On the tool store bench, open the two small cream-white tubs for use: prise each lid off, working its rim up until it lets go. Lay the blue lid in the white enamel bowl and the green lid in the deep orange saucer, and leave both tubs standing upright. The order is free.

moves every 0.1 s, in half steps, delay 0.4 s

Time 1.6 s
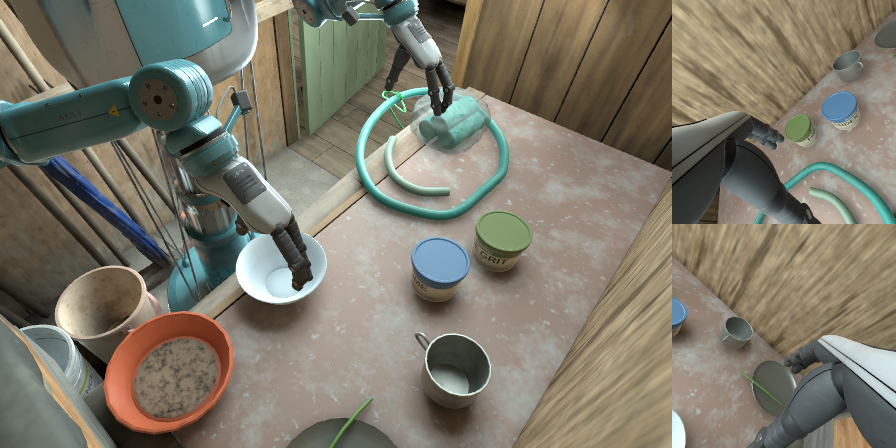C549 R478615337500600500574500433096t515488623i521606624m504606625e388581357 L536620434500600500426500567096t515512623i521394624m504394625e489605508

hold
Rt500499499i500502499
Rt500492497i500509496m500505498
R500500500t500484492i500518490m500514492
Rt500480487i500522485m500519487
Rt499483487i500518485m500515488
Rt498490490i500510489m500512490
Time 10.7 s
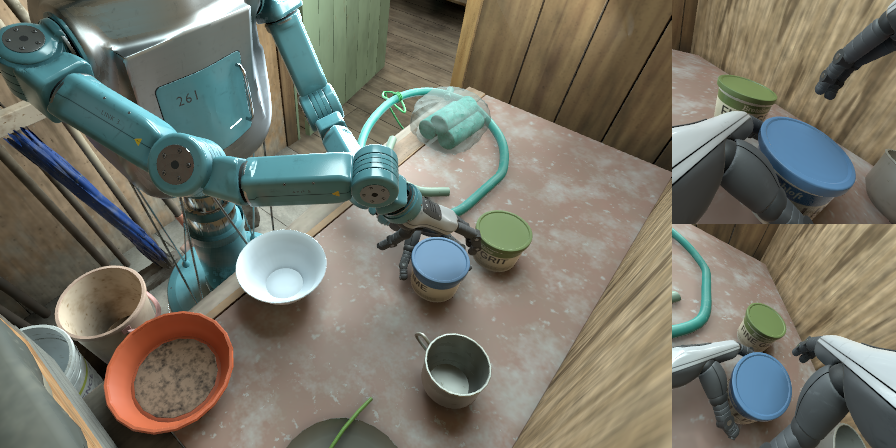C549 R539656370500600504600500500096t515469611i521624612m504625613e444612375 L548679374516542411401500483096t515518620i521392623m504393625e490657480

Lm500505500
Lm500505500
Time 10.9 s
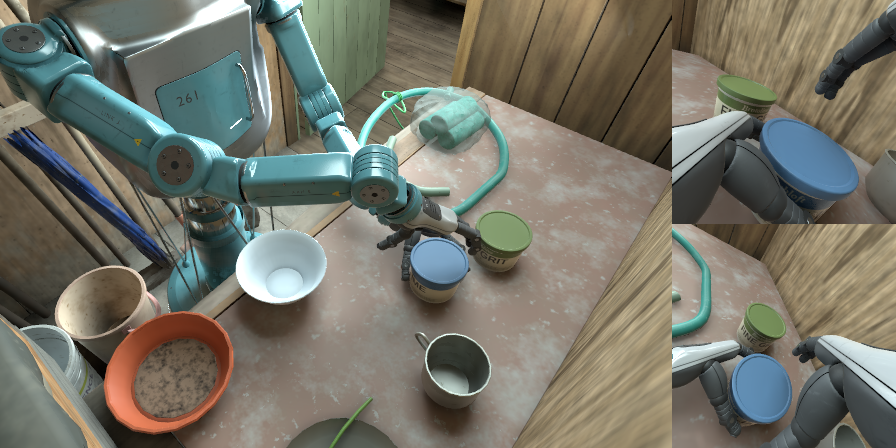C549 R539656370500600504600500500096t515469611i521624612m504625613e444612375 L548679374516542411401500483096t515515622i521395624m504397625e490657480

Lt499480505i500511503
Lt500461506i499523505m500510500
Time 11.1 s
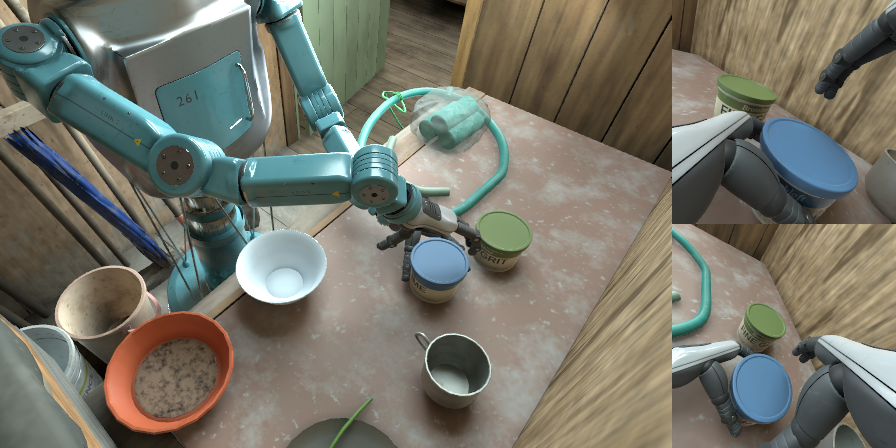C549 R539656370500600504600500500096t515469611i521624612m504625613e443612375 L547679374515542411401500483096t515514622i521393624m504399625e490657480

Lt501446503i499532505m500516500
Lm500519499
Lt501456500i500532504m500520499
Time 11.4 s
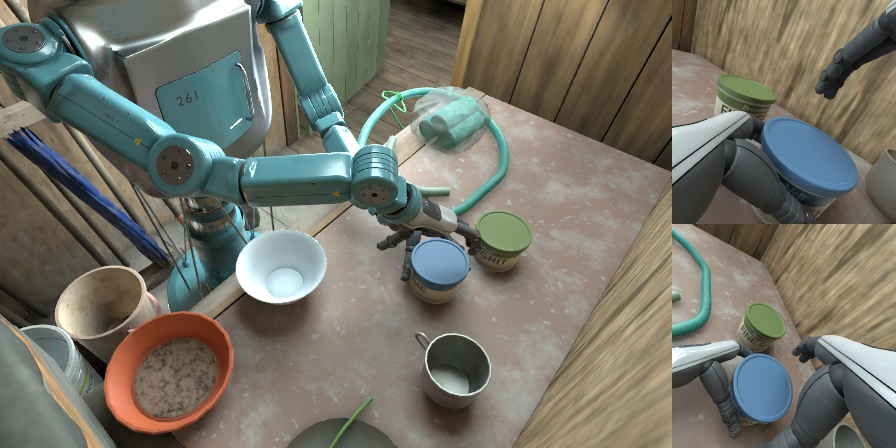C549 R539656370500600504600500500096t515469611i521624612m504625613e443612375 L547679374515542411401500483096t516516621i521393624m504402625e490657480

hold
hold
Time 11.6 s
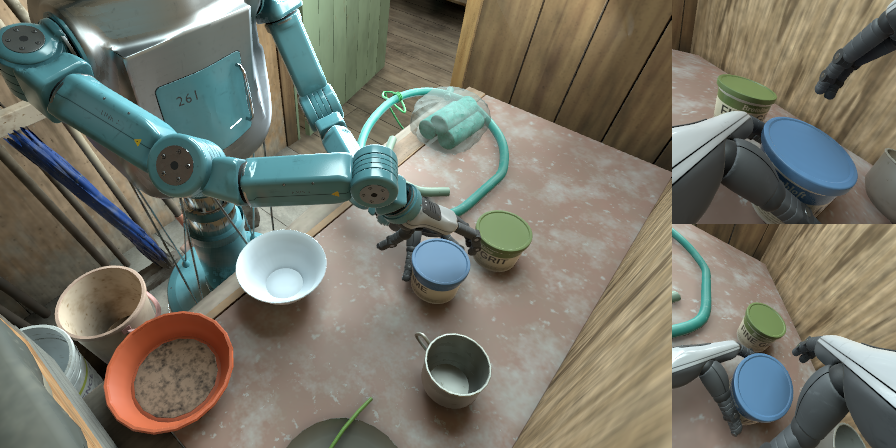C549 R539656370500600504600500500096t515469611i521624612m504625613e443612375 L547679374515542411401500483096t515511623i521396625m504401625e490657480

hold
R500506500 L495498497500508500500
R500512500 L489498495500516500500
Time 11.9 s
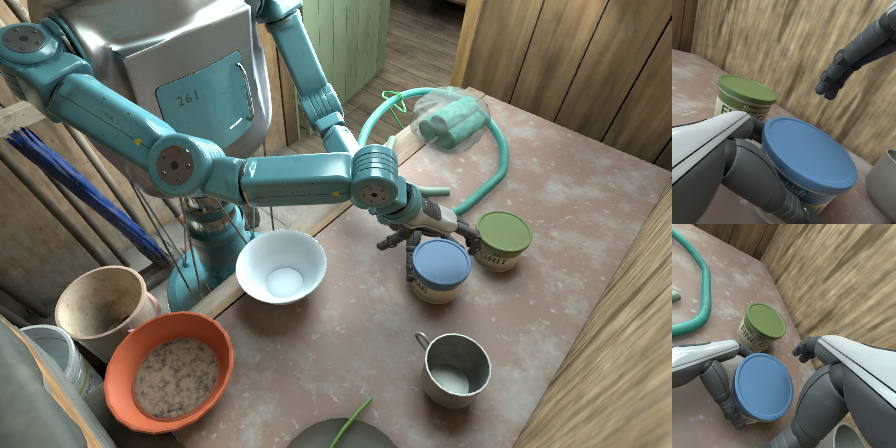C549 R539656370500600504600500500096t515469611i521624612m504625613e443612375 L548679374516542411401500483091t515506625i521397625m504402626e490657480

R500514500e501496498 L484498495500522500500
R498512499e500496496 L482498495500524500500
R498510499e500498496 L483498496500526500500
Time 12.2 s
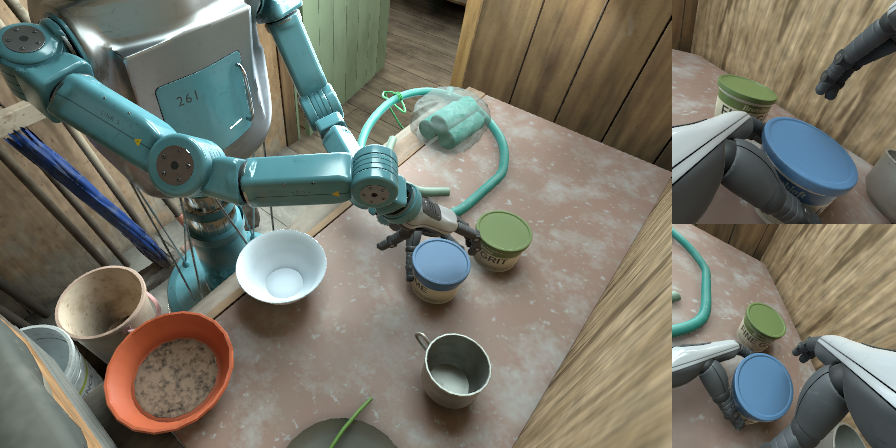C549 R539656370500600504600500500096t515469611i521624612m504625613e443612375 L548679374516542411401500483091t515506625i521399625m504402626e490657480

R499510502e502500497 L483498496500526500500
L486498496500524500500
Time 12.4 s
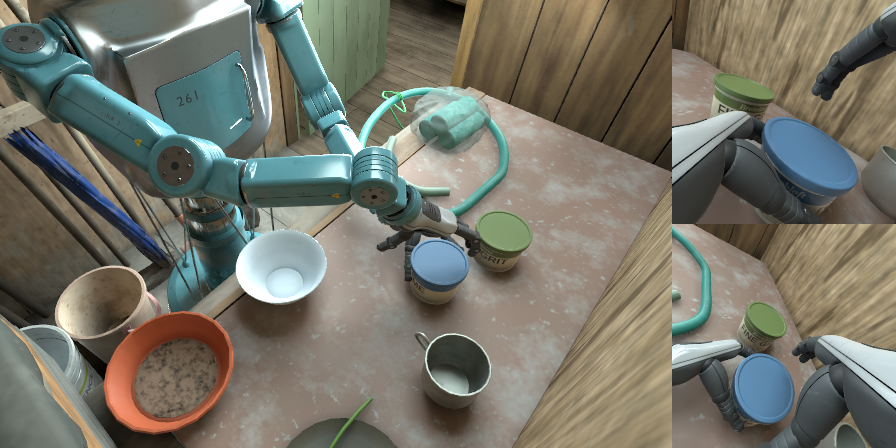C549 R539657370500600504600500500096t515469611i521624612m504625613e443613375 L546679373511542410401500488091t515506625i521399625m504402626e491657481

L486498496500520500500
L489498498500516500500
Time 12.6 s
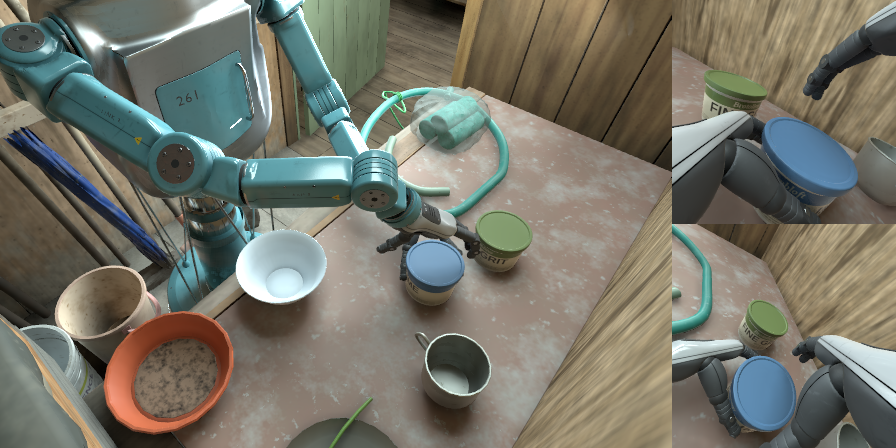C549 R539658370500600503600500500096t515469611i521624612m504625613e443612375 L544679373503542409400500497091t515506625i521399625m504402626e494656484

L493498500500512500500
hold
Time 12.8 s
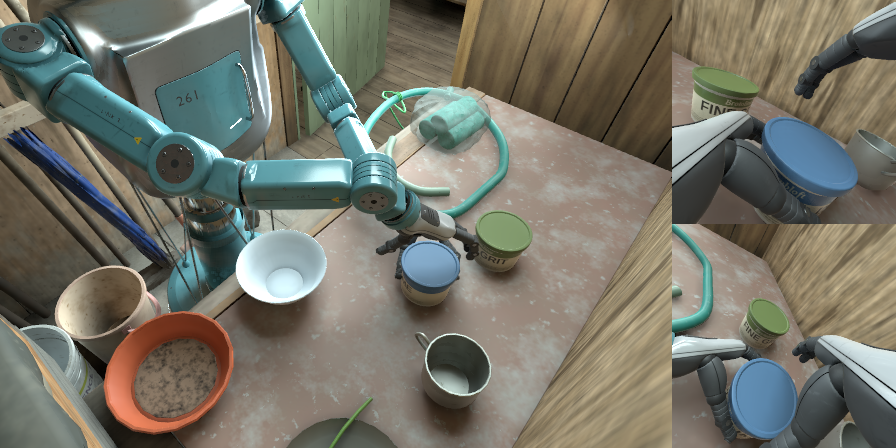C549 R539660370500600504600500500096t515469611i521624612m504625613e443612374 L542679372494542409400500506091t514506625i521399625m504402626e498655486

hold
hold
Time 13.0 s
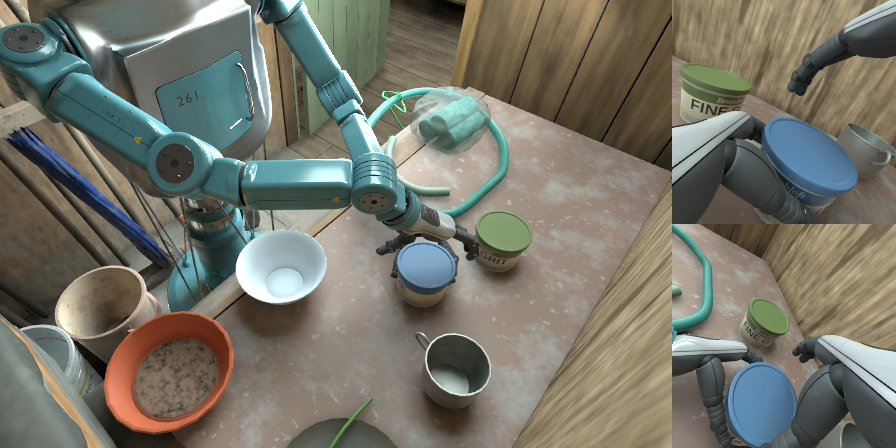C549 R539660370500600504600500500096t515469611i521624612m504625613e443612374 L540679372487542410401500514091t514506625i521399625m504402626e501653487

R500518500499498502500t500504503i500494504m500495504 L500500500t504455500i499528503
R499536502e503500507
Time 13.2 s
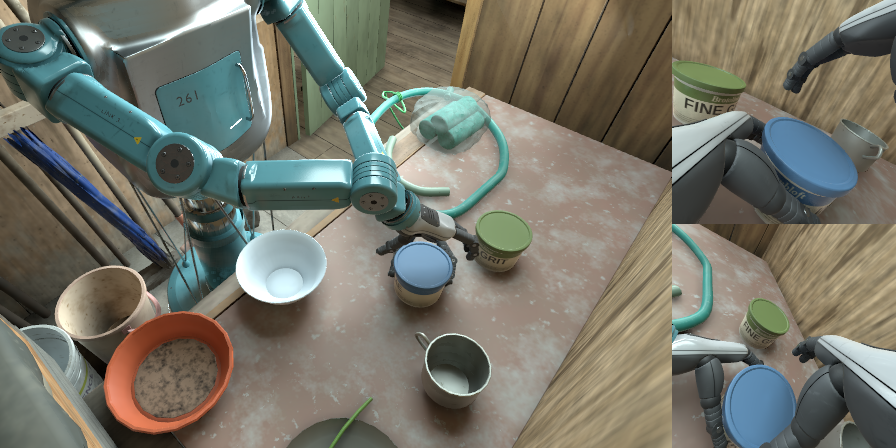C549 R539660370500600504600500500096t515469611i521624612m504625613e443612374 L539679372483542411402500518091t514506625i521399625m504402626e503652488

R498542503i500495504m500495504e502502504
R498538499t500502502i500496504m500494504e502504504
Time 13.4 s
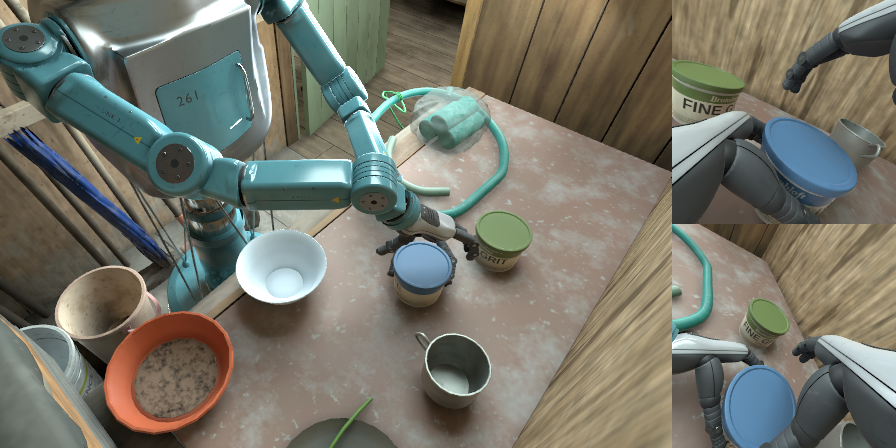C549 R539660370500600504600500500096t515469611i521624612m504625613e443612374 L539679372483542411402500519091t514506625i521399625m504402626e504652488

R499532502t500502501i500496503m500494504e503504507
R499522502t500502501i500493504m500494503e501502506
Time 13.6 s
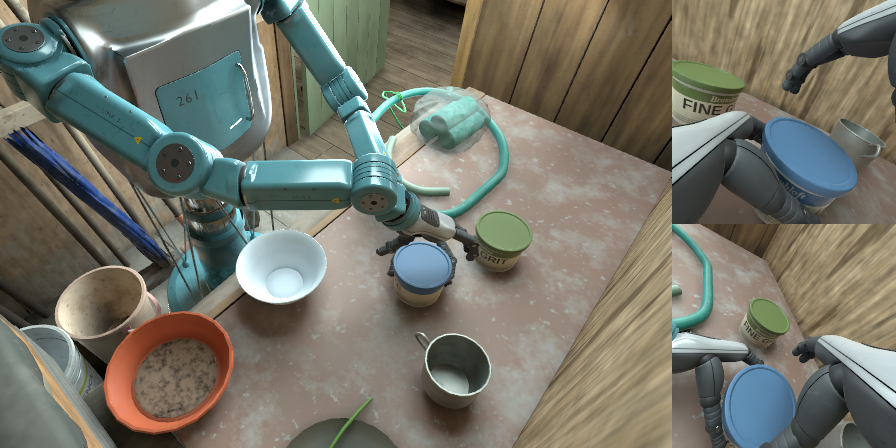C549 R539661370500600503600500500096t515469612i521623613m504624614e443612375 L539679372483542411402500519091t514506625i521399625m504402626e504652488

R497512501t500503502i500492504m500495503e498502499
R496504500t500504502m500495503e495502492
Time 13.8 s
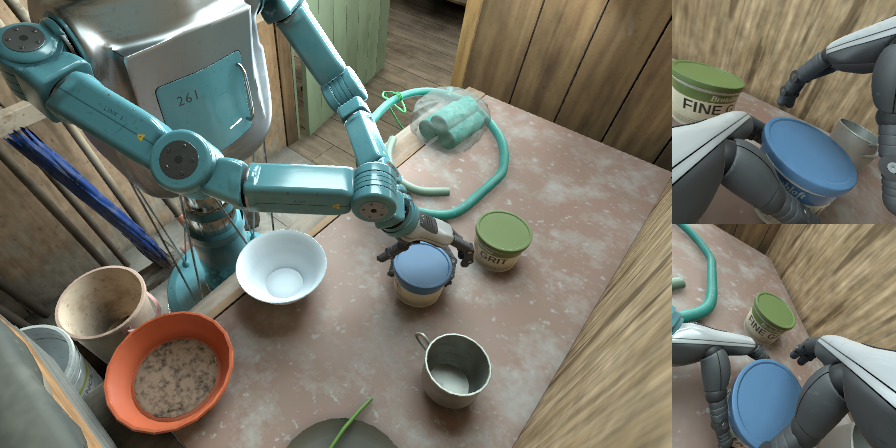C549 R538665370499600503600501501096t515472614i521619616m504621617e444612375 L539679372483542411402500519091t514506625i520399625m504402626e504652488

R497502498t500504503i501500500m500496503e495502492
Rt500504503i500501500m500495503e498500496
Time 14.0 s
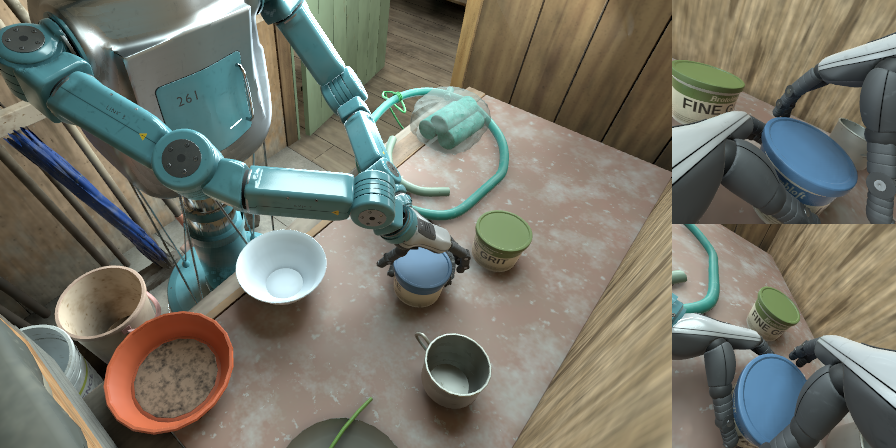C549 R538669370499600503600501501096t515474615i521617618m504617619e444613376 L539679372483542411402500519091t514506625i520399625m504402626e504652488

R497502501t500504502m500495502
Rt500504502m500495501
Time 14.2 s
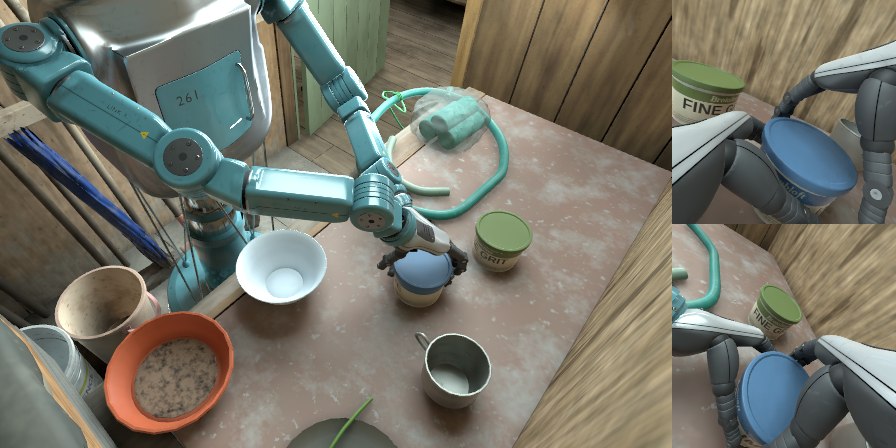C549 R538670370500600503600500501096t515475616i521613620m504614621e444613376 L539679372483542411402500519091t514506625i520399625m504403626e504652488

Rt500507504m500495501
Rt500505503m500501500
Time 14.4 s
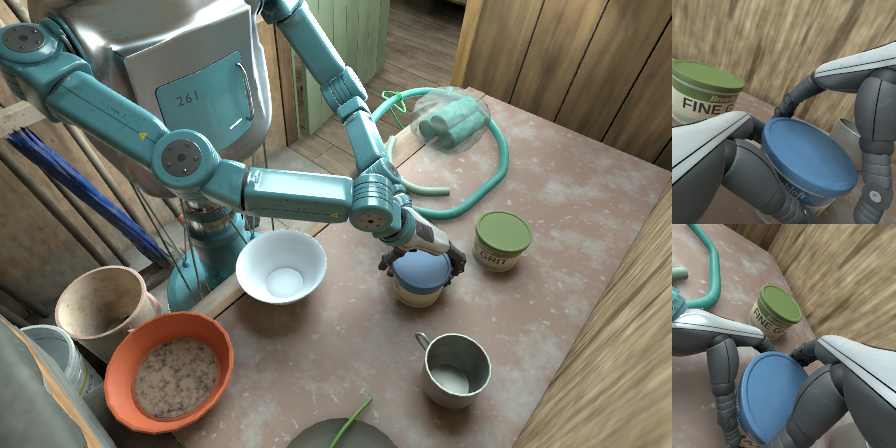C549 R538670370500600503600500501096t515478618i521613620m504611623e443613375 L539679372483542411402500519091t514507624i520399625m504403626e504652488

Rt500506502m500501500
Rt500507502i500491504m500499500
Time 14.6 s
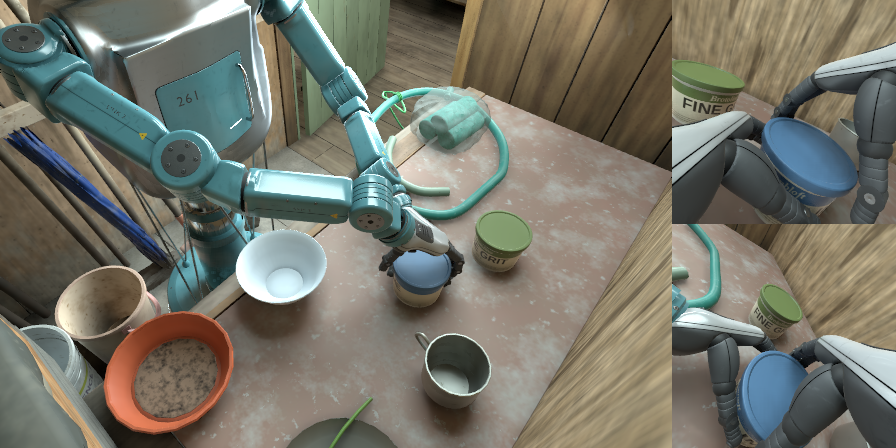C549 R538670370500600503600500501096t515480619i521616619m504608625e443613375 L539679372483542411402500519091t514506624i520399625m504403626e504652488

Rt500519504i499483506m500492501
Rt501529504i499475507m500487501
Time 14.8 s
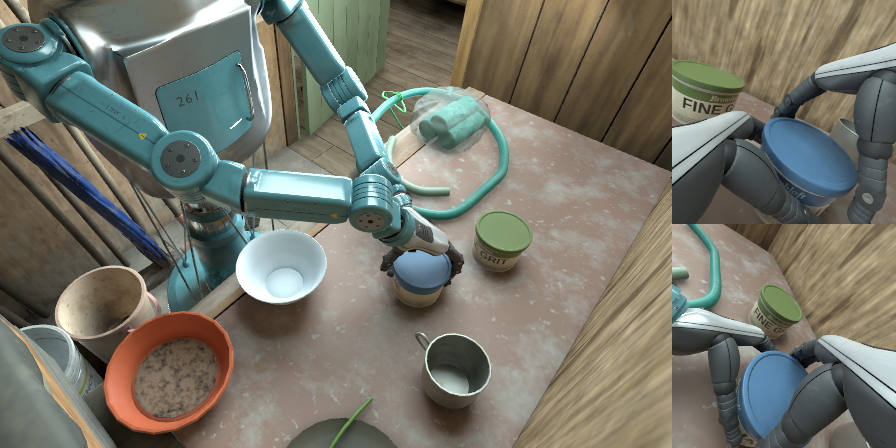C549 R538670370500600503600500501096t515483621i521616619m504607625e443613375 L539679372483542411402500519091t514507624i520400626m504403626e504652488

Rt501534504i499473507m500486502
Ri499476506
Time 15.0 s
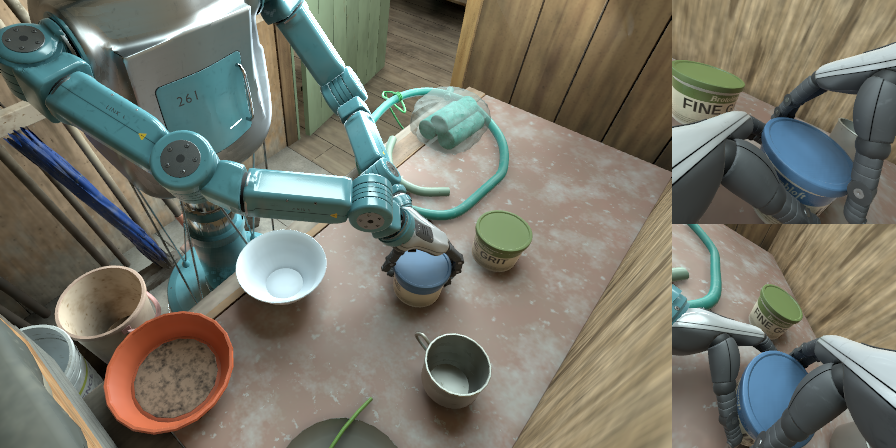C549 R538670370500600503600500501096t515488623i522615620m504607625e443613375 L539679372483542411402500519091t514507624i520400626m504403626e504652488

Rm501487501
hold
Rt500532503 Lt504456500i500526503m500519499
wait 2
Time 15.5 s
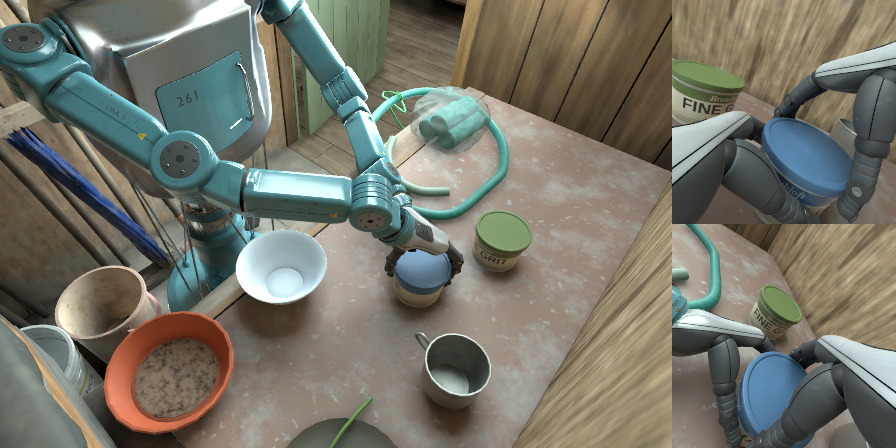C549 R538670370500600503600500501096t515490623i522611621m503605625e443613375 L539679372483542411402500519091t514507624i520400626m504403626e504652488

R498500499
R499496497 L500500500
R499492497 L500502500
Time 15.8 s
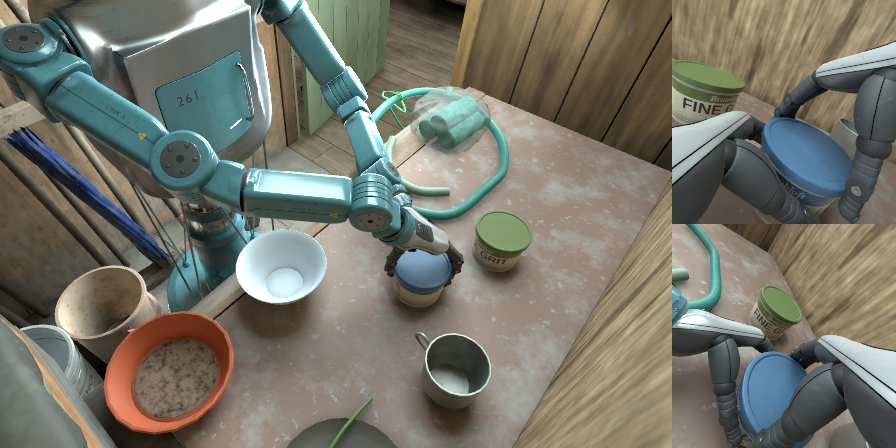C549 R538670370500600503600500501096t515489623i522611621m504606625e443613375 L539679372483542411402500519090t514507624i520400626m504403626e504652488

R500488500e498488492 L500504500
R500482500e498484489
R502478501e498484489 L501506503
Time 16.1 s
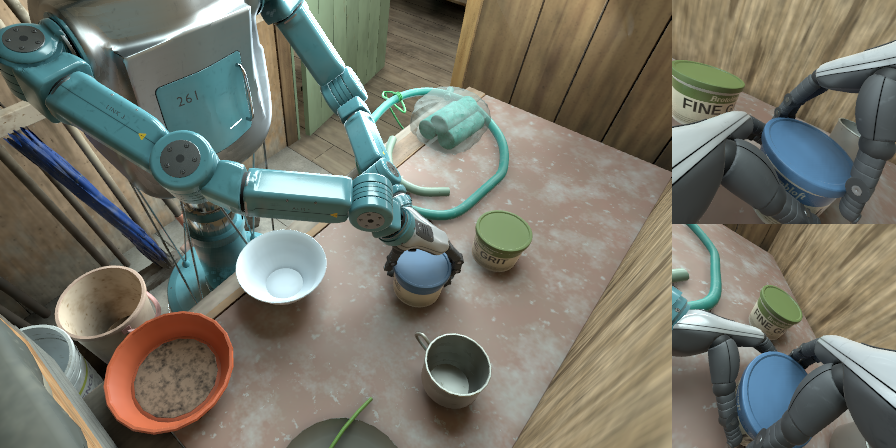C549 R538670370499600503600501501096t515489623i522611621m504606625e443613375 L539679372483542411402500519090t514507624i520400626m504403626e504652488

R502476501e498486489
R502474501e498484489 L501506503
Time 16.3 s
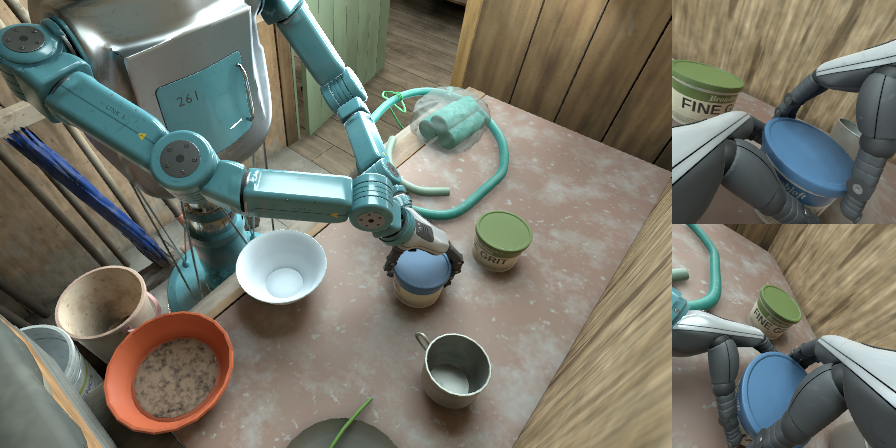C549 R538670370499600503600501501096t515489623i522611621m504606625e443613375 L539679371483541411402500519090t515507624i521400626m504403626e504652488

R500482500e498486489 L500500500502500501500
R503484499 L500498500
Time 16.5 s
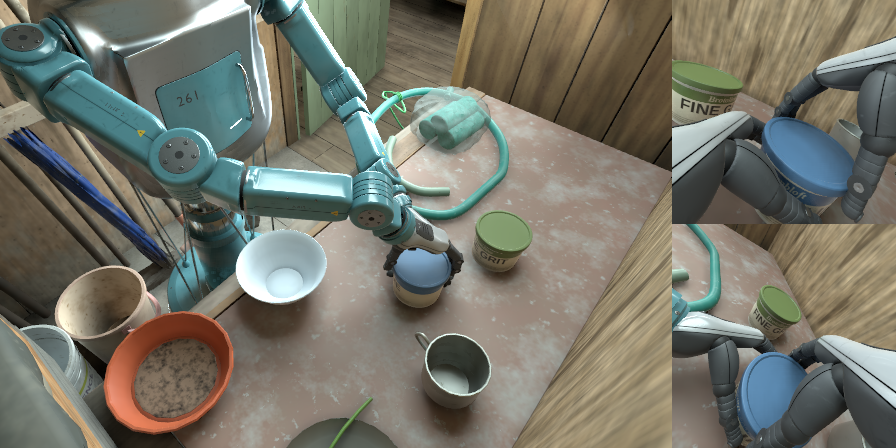C549 R537669370499600503600501500096t515490623i522611621m503606625e443611374 L539678371483541410402501519090t516507624i521400626m505404626e503652488

R503488499t499533503i497478505m502486501 L500496500
hold
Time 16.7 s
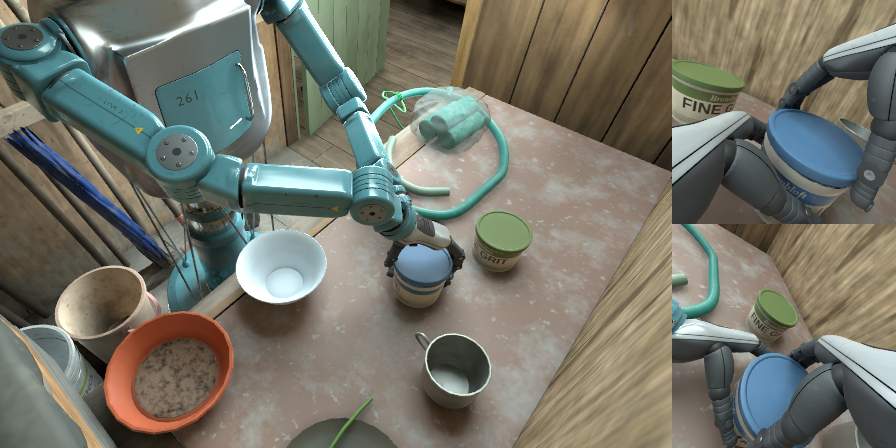C549 R538666370499600503600501501096t515489623i522611621m503606625e443610373 L539679372483542411402500519090t516507624i521400626m504403626e503652488

L500498500
hold
